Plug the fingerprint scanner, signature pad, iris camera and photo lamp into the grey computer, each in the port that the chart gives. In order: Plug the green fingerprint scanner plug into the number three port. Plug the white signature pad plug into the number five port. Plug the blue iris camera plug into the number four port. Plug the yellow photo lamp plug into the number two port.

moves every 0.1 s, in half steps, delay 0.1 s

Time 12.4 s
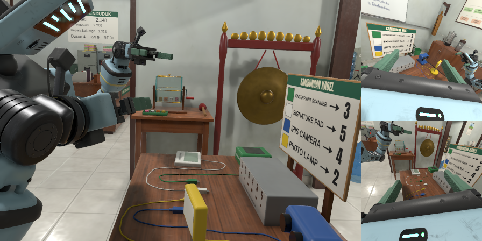C512 R477525378533507594590468471110e421586309 L485495500571507430431495428110e413559558

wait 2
L504506499501500502500
L510514497500500506500
L516524497499498511500e507504496
L522532495500498515500e515508493
L525540492501498516500e517508493
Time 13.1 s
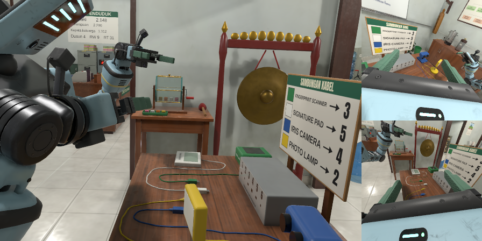C512 R477525378533507594590467471110e421586309 L487499499572511431432491428110e413559557

L531550490500496521500e515508493
L532558488501496525500e518508490
L533564485503496529500e522508489
L536572482503494530500e524508488
L535578479506492532500e526510488
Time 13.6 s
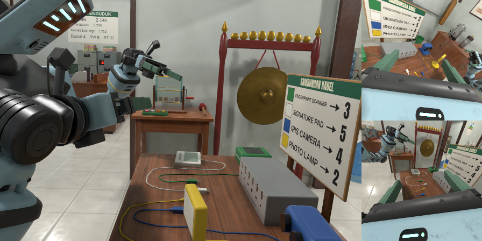C512 R477525378533507594590467471110e421586309 L496514496570527433438477425110e418562555

L535582477508492533500e529508485
L532584475508492533500e532508482
L529588472509490535500e530508482
L525590471511490534500e529504485
L523588472515488533500e534504481
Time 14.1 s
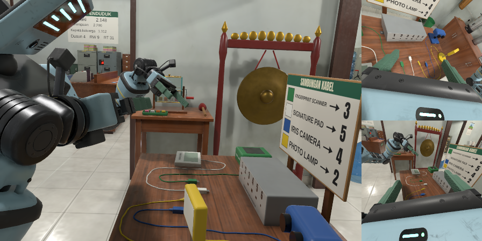C512 R477525378533507594590467471110e421586309 L505536490562552442454465419110e426564551

L519586473516488533500e536502480
L515582474518486530500e535498479
L509578476519486528500e533498479
L506572479520486525500e531496480
L505566482522484523500e533494479
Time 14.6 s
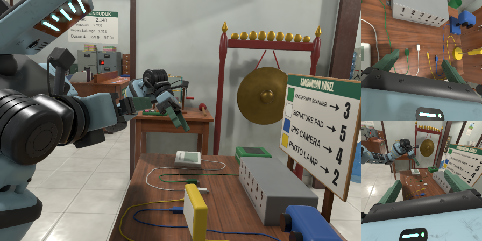C512 R477525378533507594590467471110e421586309 L509559483550576459474468409110e435565546

L504558486522484518500e529494480
L501554491522486516500e528494481
L500546494523486512500e524492484
L501540496522486510500e524492484
L501532497519488507500e521492485
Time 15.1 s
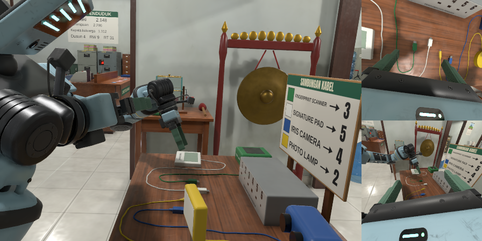C512 R477525378533507594590468471110e421586309 L510573480542589483492485402110e443563540

L500526500516490505500e517492488
L498522501514490504500e513492490
L500516500511492503500e512494490
L501510502509494501500e508496493
L501508502507496502500e507498496
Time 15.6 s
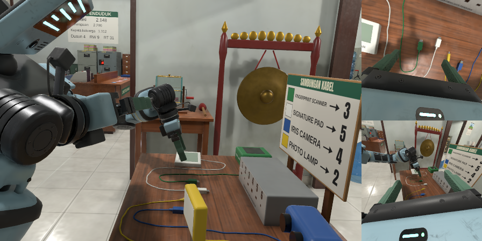C512 R477525378533507594590467471110e421586309 L511579480539592498501498400110e447561537

hold
L500500500
hold
hold
L506514500500500500460
L513526500500500500460
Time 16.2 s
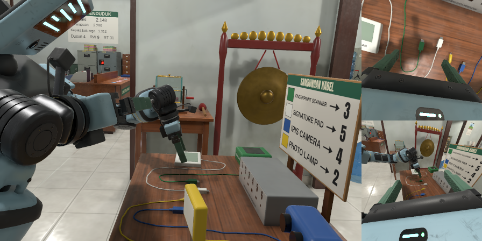C512 R477525378533507594590467471110e421586309 L511580480538592501503500400110e448561537

L517536501500500500460
L520540502499502498460
L520542502499502498460
L520542502502500499470
L517544501
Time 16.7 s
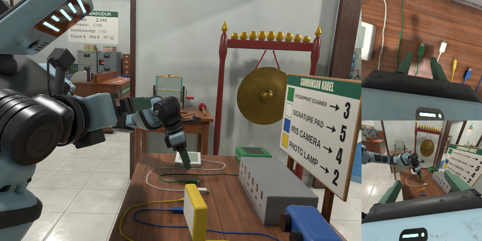C512 R477525378533507594590467471110e421586309 L516590481538592501502500400040e447564536

L515544500499500498500
L513544500
L511542501
L506532500
L502522499
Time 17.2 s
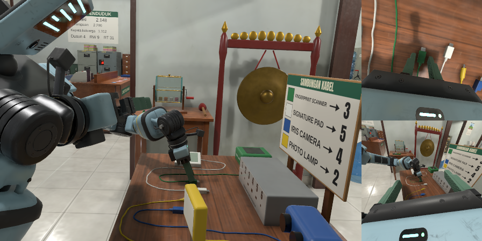C512 R477525378533507594590467471110e421586309 L519602481539592501502500400031e446568535

L502510499
hold
hold
L500498500500500500469
hold
hold
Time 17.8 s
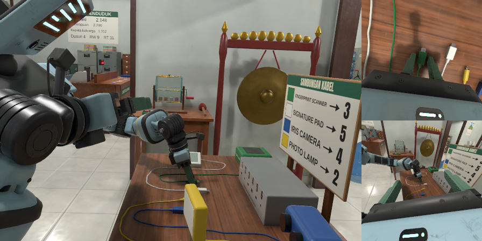C512 R477525378533507594590467471110e421586309 L520604481539592501502500400030e446569534

hold
hold
hold
L502486499
L507470496
L522458483
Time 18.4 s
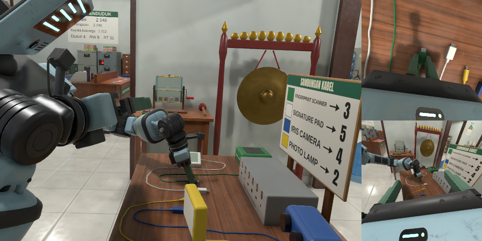C512 R477525378533507594590468471110e421586309 L520603481539592501502500400018e446569534

L539458469
L555472454
L564488444
L571496440
L573500444
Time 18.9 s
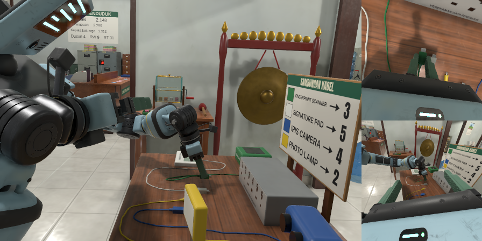C512 R477525378533507594590467471110e421586309 L531595472538592501502500400018e457567522

L569502458
L563504472
L548504485
L532502494
L515502500
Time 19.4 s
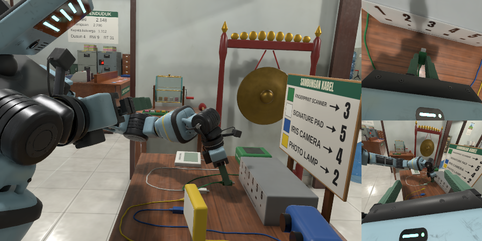C512 R477525378533507594590468471110e421586309 L548595461538592501502500400018e467563505

hold
hold
L501500502
L503500501
L513500500
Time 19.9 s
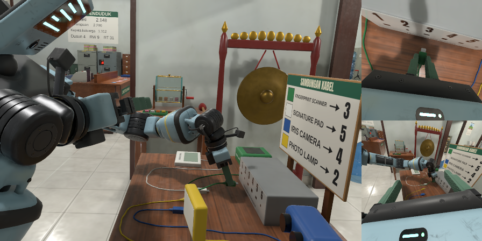C512 R477525378533507594590467471110e421586309 L550595462539592501502500400018e467563504

L525502499
L529500499
L530500501
L523498501
L515500502
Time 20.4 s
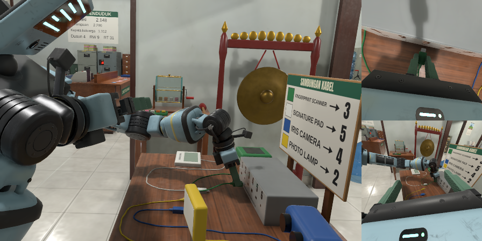C512 R477525378533507594590468471110e421586309 L556595462538592501502500400018e469560499

L513498500
L515500500502498499500
L515500500
L515500500
L519500500
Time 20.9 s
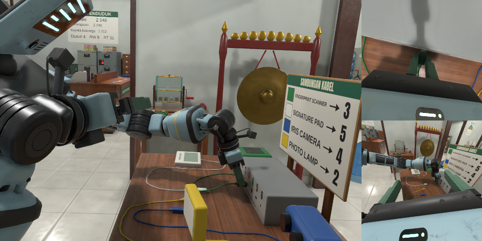C512 R477525378533507594590467471110e421586309 L559595462538593502503501400018e471558495

L521500502
L520500502
hold
L509500501
L504500501
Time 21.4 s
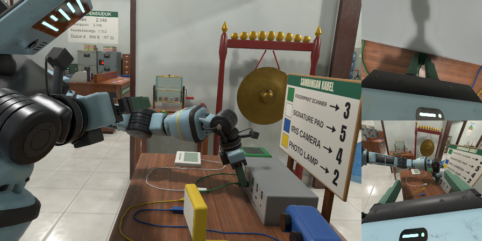C512 R476525378533507594590467471110e421586309 L560595462537593502503501400018e472557493

L500500500
L498500501
hold
hold
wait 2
L498500501500500500513
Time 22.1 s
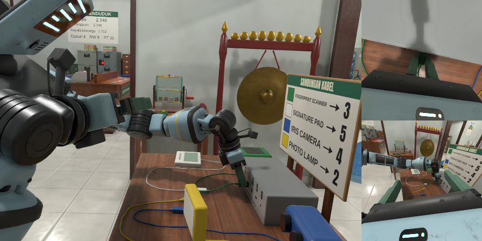C512 R477525378533507594590468471110e421586309 L560595462539592502503500400018e471558495

hold
hold
hold
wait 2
L496480499
L489460499
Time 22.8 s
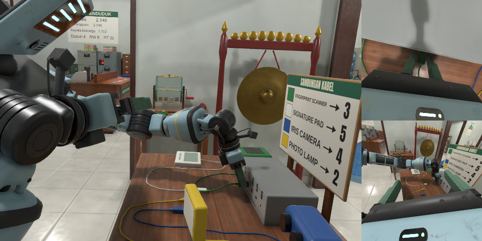C512 R477525378533507594590467471110e421586309 L560595462539592502503500400031e471558495

L469452501500502500500
L442460503500504500500
L418476505499506498500
L403492505499506496500
L397508505499506498500
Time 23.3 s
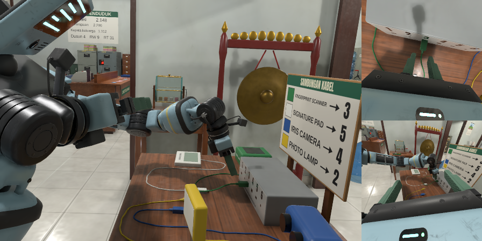C512 R477525378533507594590467471110e421586309 L549585462540592500500500400031e468559506

L399518506499506498500
L413528504500506500500
L430534503500504500500
L453532502
L470526503
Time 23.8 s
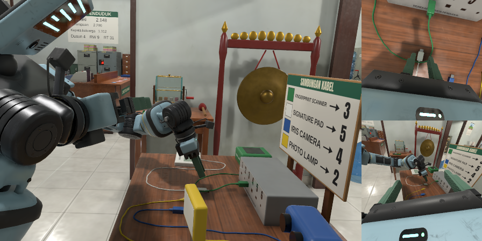C512 R477525378533507594590467471110e421586309 L525590463543590499495501400031e457567522

L485514500
hold
hold
hold
L512516498
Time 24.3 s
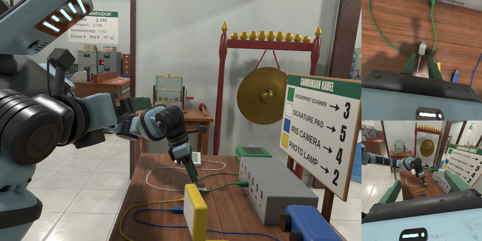C512 R477525378533507594590467471110e421586309 L521594464543590498495501400031e455569524

L525530499498502501500
L527540498
L523540499500500500500
L515532500
L506520500
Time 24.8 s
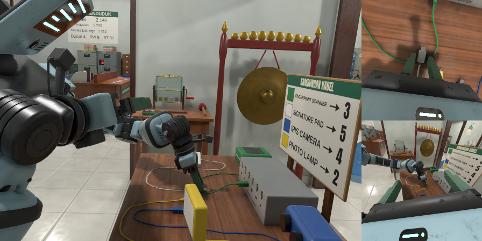C512 R477525378533507594590468471110e421586309 L526602463542591498495500400031e455571522

L503510501
L500504500
hold
L500502500500500500469
hold
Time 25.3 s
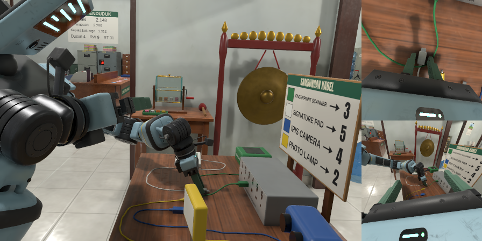C512 R477525378533507594590467471110e421586309 L527604463542591498495500400030e455572522

hold
hold
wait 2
L500484500
L502462499
L508436493500498500500
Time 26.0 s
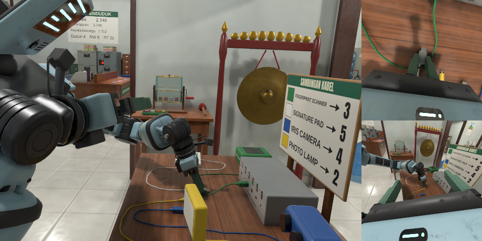C512 R477525378533507594590468471110e421586309 L527603463542591498495500400018e455572522

L519428481
L541448456500496500500
L562478430500494500500
L567496414502492499500
L565502413501494497500
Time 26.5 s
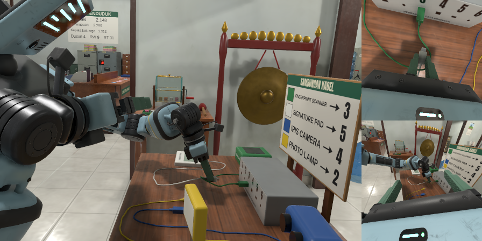C512 R477525378533507594590467471110e421586309 L535590455542591499498500400018e464565510

L560514429499496498500
L557524453499496498500
L545528476
L529522491
L514512498
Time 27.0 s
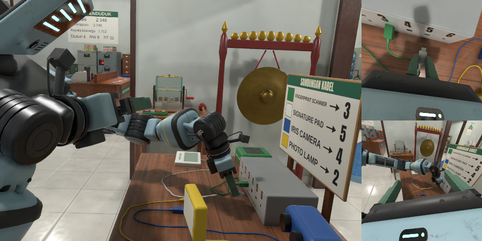C512 R477525378533507594590468471110e421586309 L550594439542591501502500400018e471561488

hold
hold
hold
L517502501500498500500
L530502501
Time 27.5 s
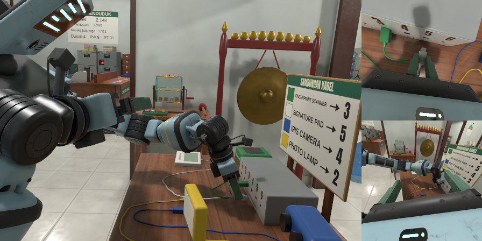C512 R477525378533507594590467471110e421586309 L552595438542591501502500400018e471561487

L529500499
L521500500
L516500499
L515500500
L515500502
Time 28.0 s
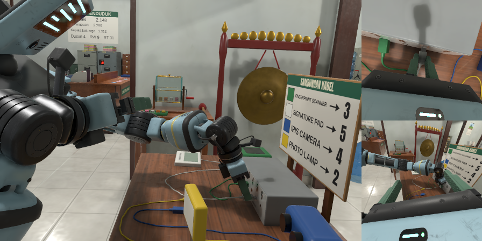C512 R477525378533507594590467471110e421586309 L559596438542591501503500400018e472558481

L517500501
L519500500
L521500502
L519500500
hold
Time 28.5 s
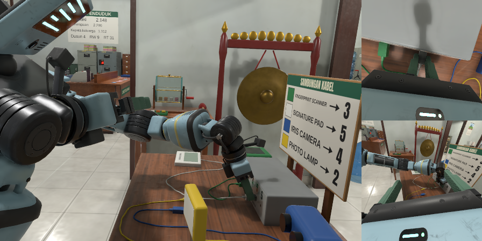C512 R477525378533507594590467471110e421586309 L561595438540591501503500400018e473555478

L511502501
L504502501
L501502502
L498500501
hold
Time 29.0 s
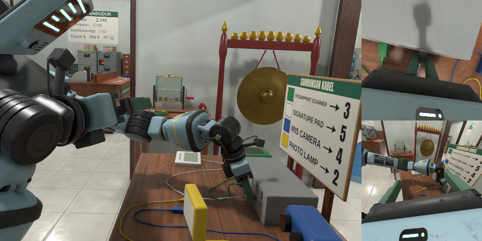C512 R477525378533507594590467471110e421586309 L561596439542591501503500400018e473556479

hold
L498500501500500500513
hold
hold
L500500500
